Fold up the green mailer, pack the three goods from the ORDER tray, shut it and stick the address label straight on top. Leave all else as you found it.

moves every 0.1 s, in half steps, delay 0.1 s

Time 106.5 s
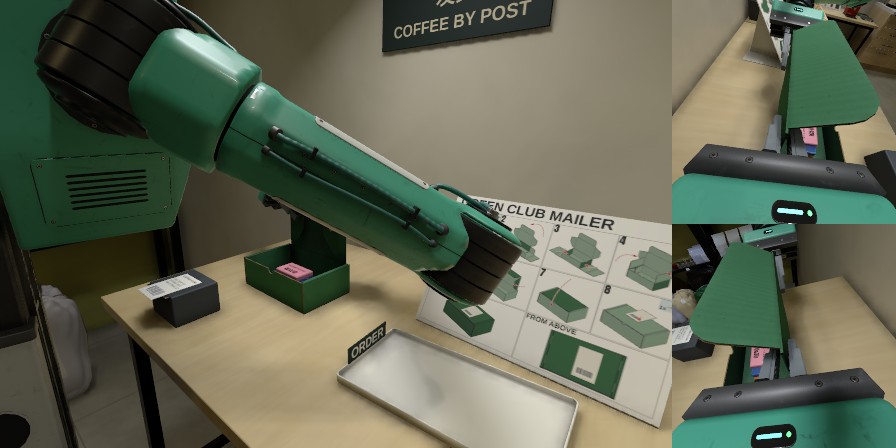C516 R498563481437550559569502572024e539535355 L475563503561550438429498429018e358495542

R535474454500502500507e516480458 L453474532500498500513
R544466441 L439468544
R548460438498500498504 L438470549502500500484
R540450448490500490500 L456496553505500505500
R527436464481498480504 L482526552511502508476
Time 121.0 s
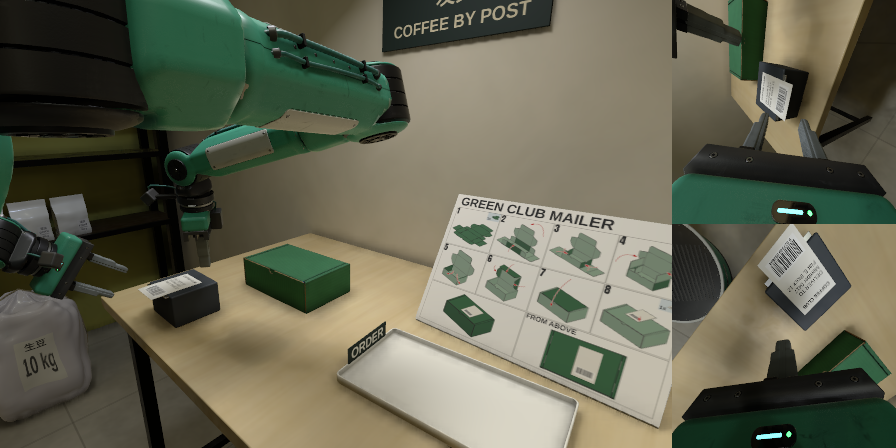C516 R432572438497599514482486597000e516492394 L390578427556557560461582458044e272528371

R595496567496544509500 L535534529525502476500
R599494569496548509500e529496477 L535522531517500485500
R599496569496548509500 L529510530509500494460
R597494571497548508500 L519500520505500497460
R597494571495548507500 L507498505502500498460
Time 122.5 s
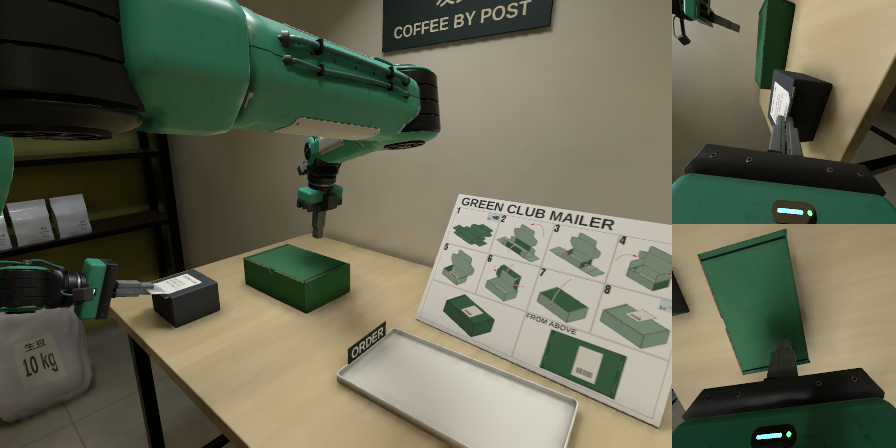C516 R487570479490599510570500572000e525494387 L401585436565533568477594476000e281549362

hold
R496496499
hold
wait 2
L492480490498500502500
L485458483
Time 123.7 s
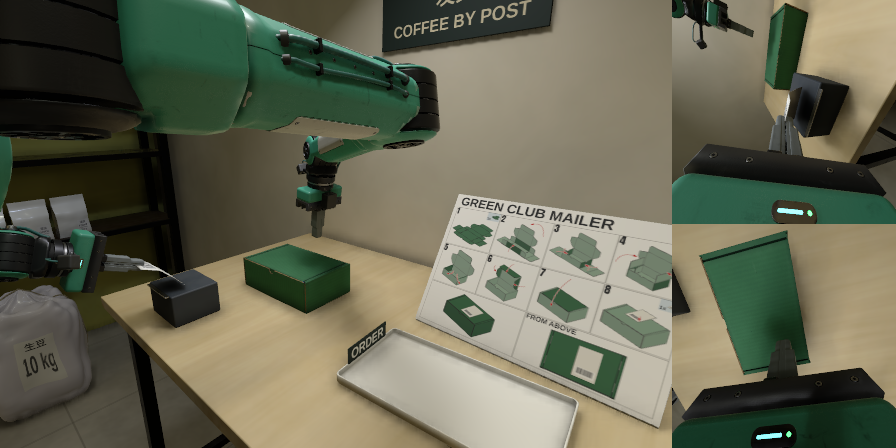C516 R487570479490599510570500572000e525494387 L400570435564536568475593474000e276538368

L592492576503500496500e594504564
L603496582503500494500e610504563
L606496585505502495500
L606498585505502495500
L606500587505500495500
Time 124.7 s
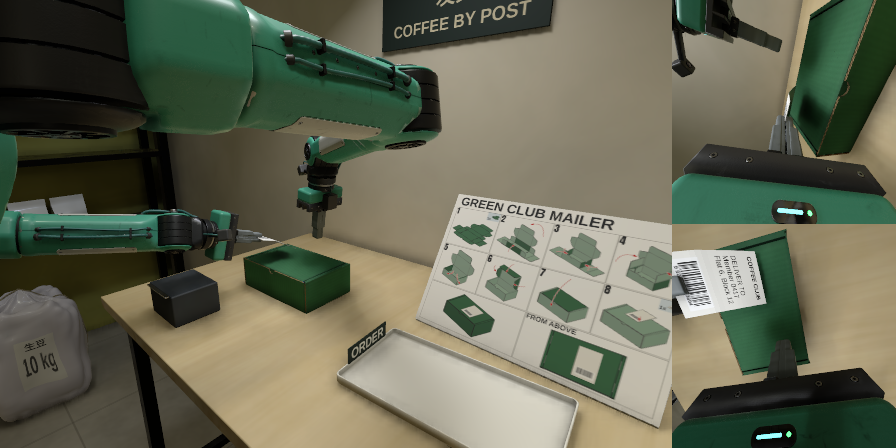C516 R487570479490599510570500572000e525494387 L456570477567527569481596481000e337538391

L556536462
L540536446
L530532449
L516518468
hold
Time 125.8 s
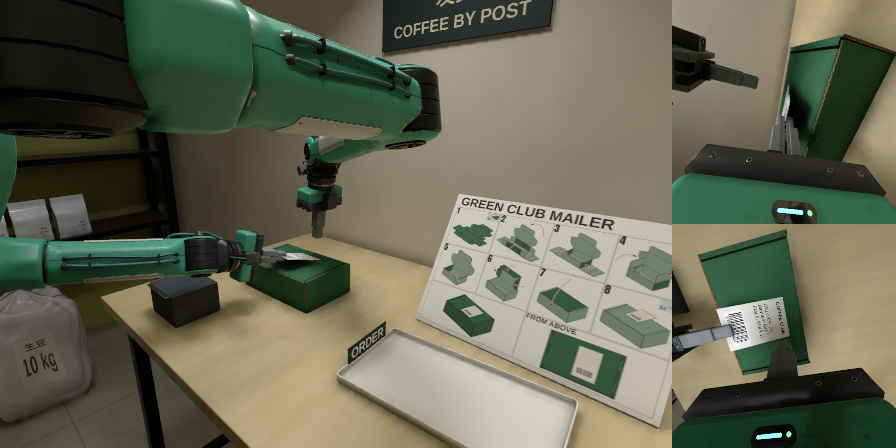C516 R487570479490599510570500572000e525494387 L469578468567526569482596481000e354547381

L498496498
hold
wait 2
R488514510500498500500 L500504498
R478534522 L504512501502498500500
R475548524500496500500 L506516501
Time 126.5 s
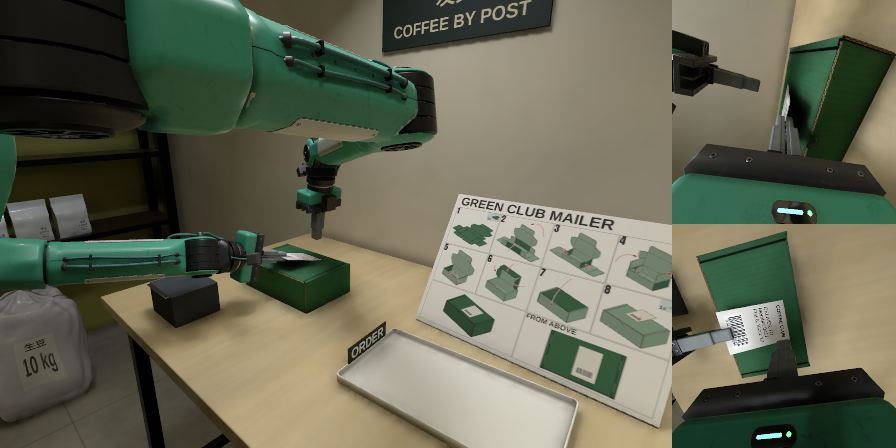C516 R485573480490599509569500573000e524494388 L470579468567526569482597481000e354547381

R480554521 L504516501
R488544510 L502508498
R496534501 L500500498
R501522496
R499516496
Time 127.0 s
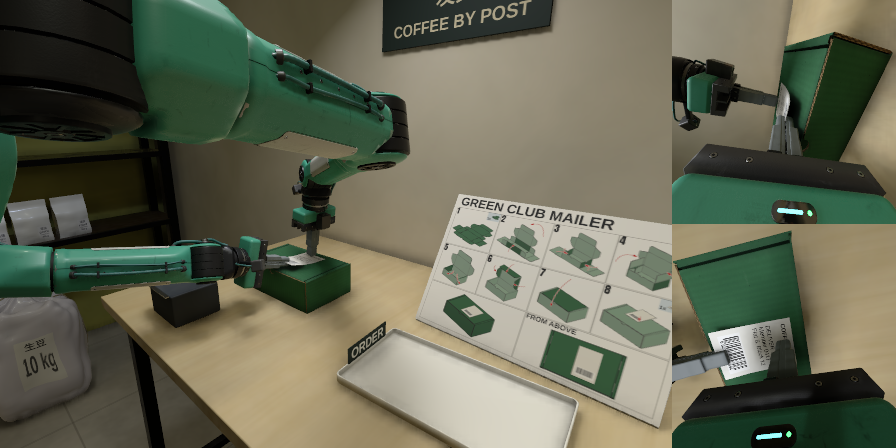C516 R482585484490599509568500573000e516502393 L471582468567526570482597482000e358549378

R498506498
R498504500
hold
hold
L496496497500500500516
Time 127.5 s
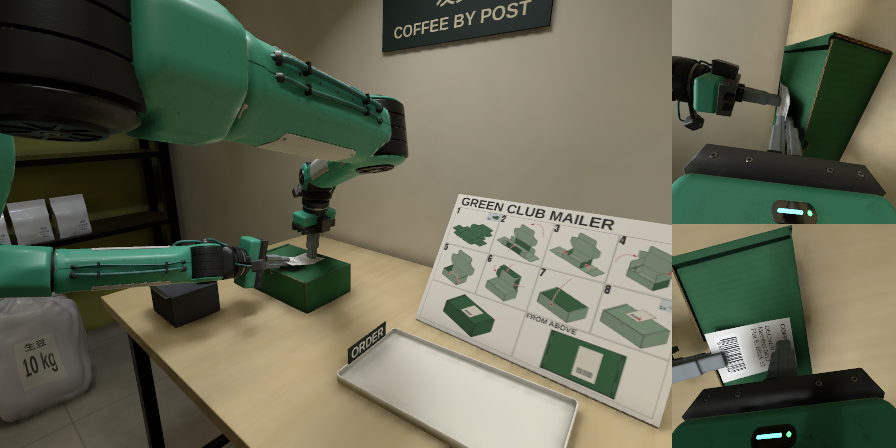C516 R482586484490599509568500573000e515503393 L471582469567526570482597482000e359549378

hold
R498504498 L495496495
L493494493
L484494485
R498506498 L474490475500500498504
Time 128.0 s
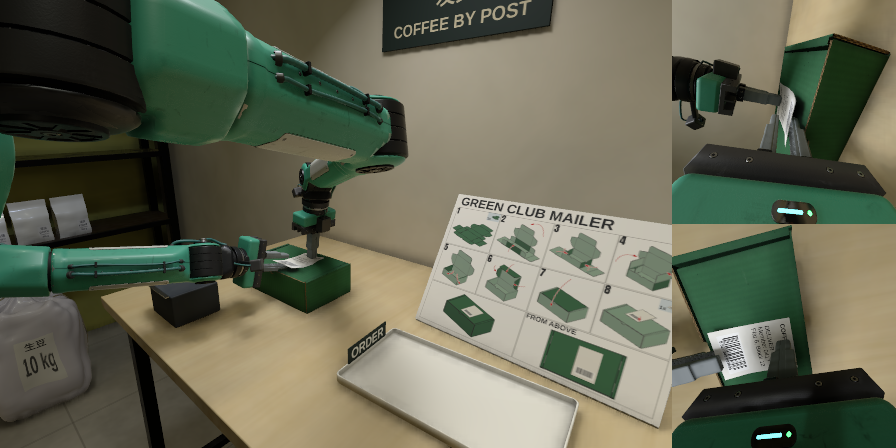C516 R482586484490599509568500573000e515503393 L470582468566526570482597481016e357549378

L464482477
R498504498 L460468486500500500511
R495494495 L456450508
R492484490 L452436530500500500518
R483482481e509486498 L449430545e451438554
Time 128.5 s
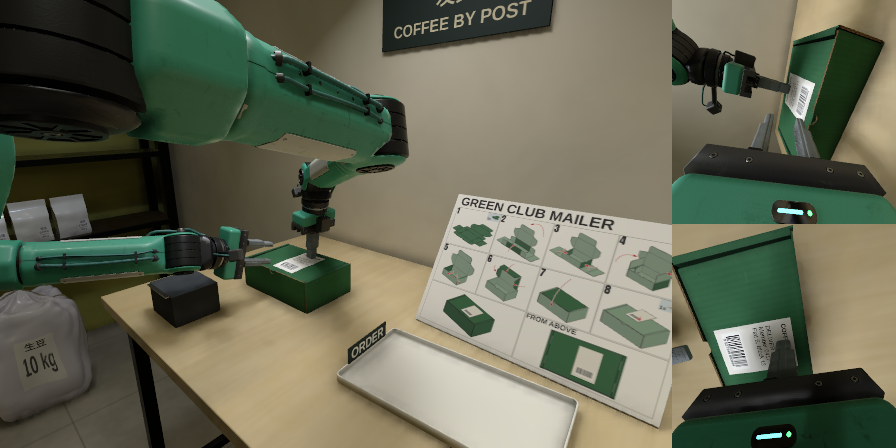C516 R482586484490599509568500573000e515503393 L460574466566526570482597481040e343549382

R475488471 L452432552500500500510
R471494468 L459442547
R473500471 L469456537
R485510481 L482476519
R493520493
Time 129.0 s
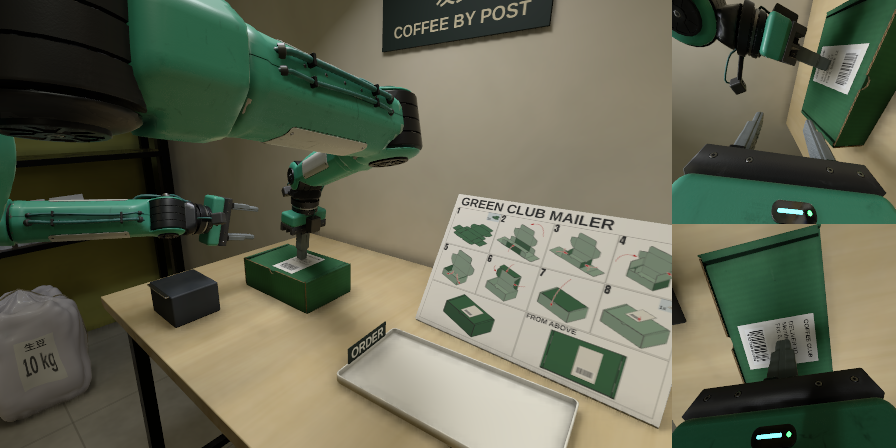C516 R476584478490599510568500573000e520500391 L449559478566526570482597481059e332534393

R496516497
R496504497 L498498498
R495494495
R492482490
R483480481
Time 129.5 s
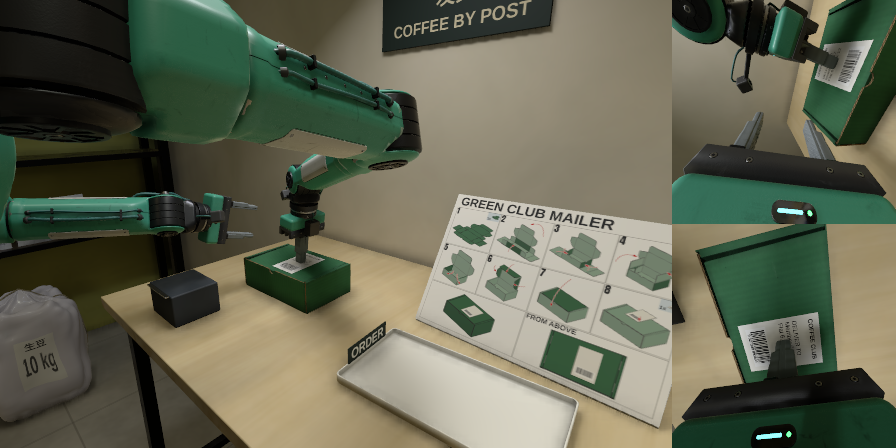C516 R475586477490599509568500573000e519501391 L449559478566526570482596481059e332533394

R475488471
R471496468
R475502473
R483512483e495502503
R493522493
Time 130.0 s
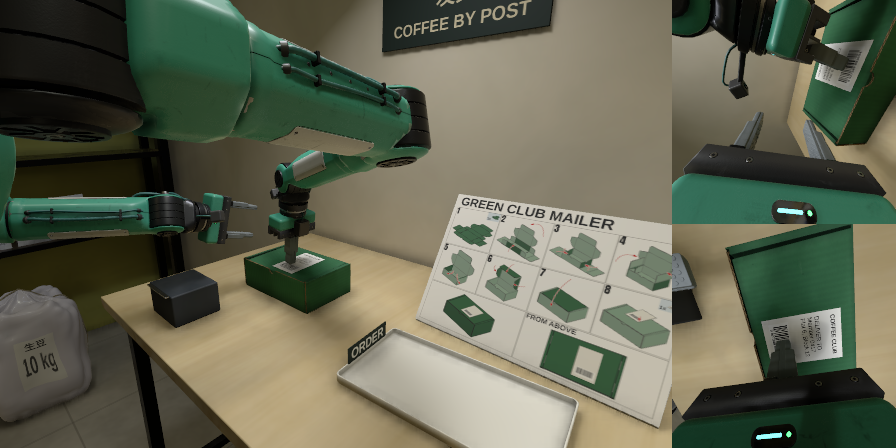C516 R470585470490599510568500573000e522500389 L449559478566526570482597481059e332533394

R498516498
R498502498 L498496498
R499482496
R501454496500500500510
R508428491500500500509
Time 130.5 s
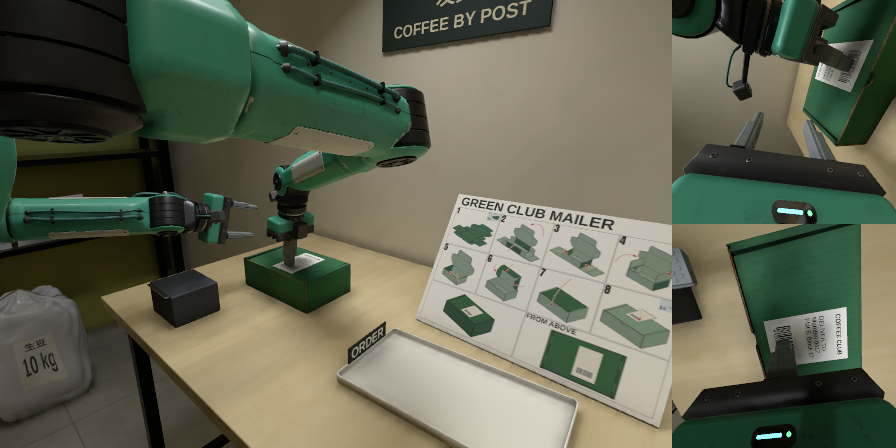C516 R469584470490599509568500573000e522500389 L449559478566526570482596481059e332533394

R517416483500498500527e526464482
R538420470e538462470
R556426460500500500540e549464456
R565432455500500500534
R563434457500500500525
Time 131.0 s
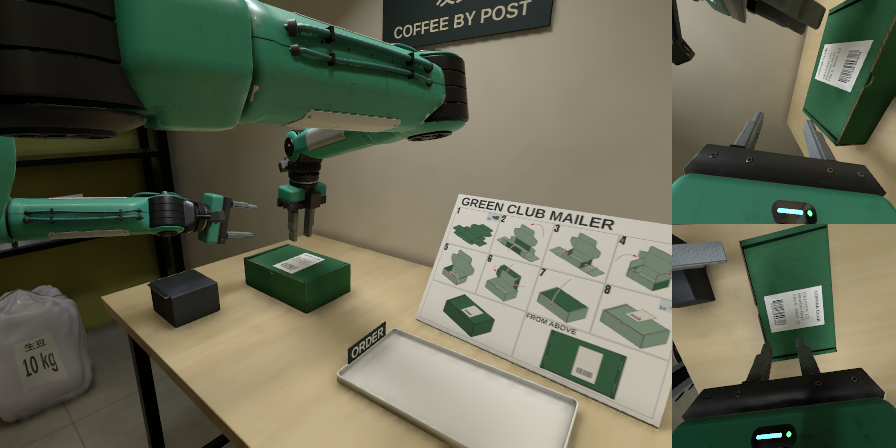C516 R480564464490599510568499574046e532490381 L449559478566526570482596481059e332533394

R552444463
R538454470
R519474483
hold
R498498498
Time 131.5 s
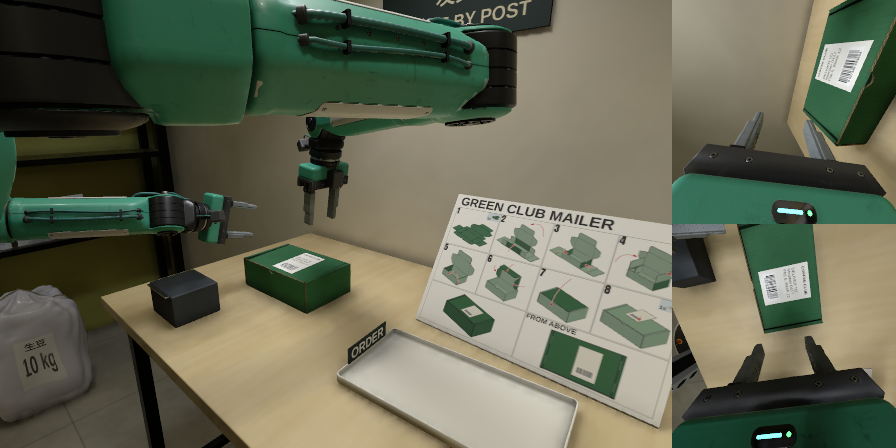C516 R491553456490599510568499574060e542486369 L449559478566526570482597481059e332533394

hold
R498498498
hold
hold
hold
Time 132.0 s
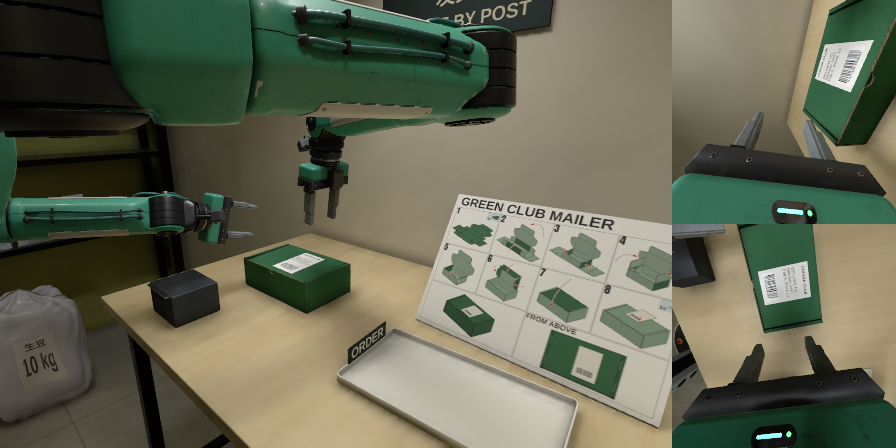C516 R491553457490599510568500574060e542486369 L449559478566526570482596481059e332533394

hold
hold
hold
hold
hold
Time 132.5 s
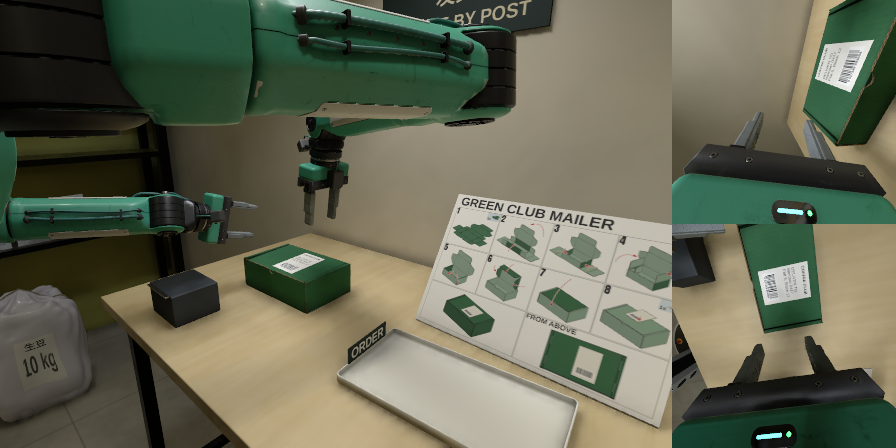C516 R491553457490599510568500574060e542486369 L449559478566526570482596481059e332533394

done
